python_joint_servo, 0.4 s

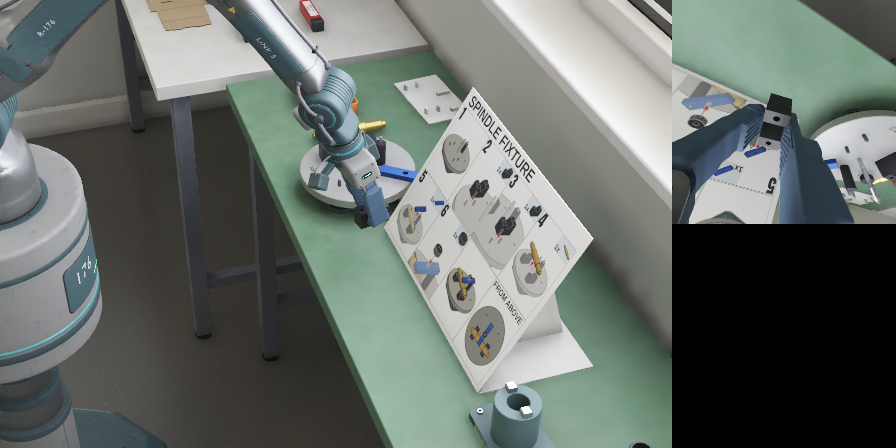R joints -8 39 104 22 21 -46, 633 119 95, 26 17 -95, -56 83 0, 24. Torso joints 178. Base. Camera 756 -1378 1235, -9 78 -62, 99 12 0
arm.servo_j([-0.139, 0.689, 1.822, 0.391, 0.369, -0.807])
arm.gripper.move(0.024)
torso.move(0.178)
base.move(0.000, 0.000, 0.000)

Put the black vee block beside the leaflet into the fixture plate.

arm.servo_j([-0.359, 0.645, 1.858, 0.116, 0.327, -0.217])
arm.gripper.move(0.000)
